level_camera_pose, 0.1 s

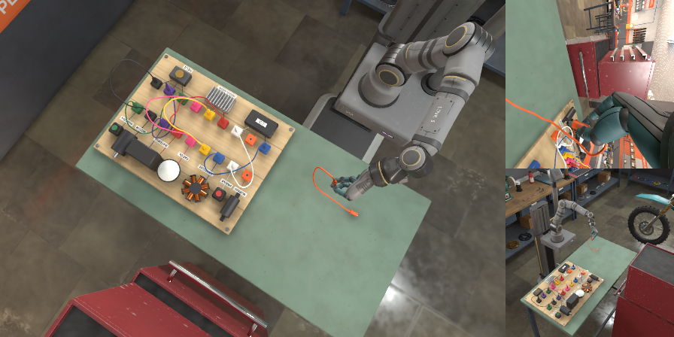R 232 928 185, -51 77 38, -59 0 -81, 1, tips 15 29 105, 13 47 106, 6 38 53. Base. Camera 1159, 0 97 24, 100 0 0
R558732296449577538441500419001t500500500i500500500m500500500 B500500500

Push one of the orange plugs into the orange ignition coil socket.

R543736305437567540446500416000t502522491i505477489m500500501
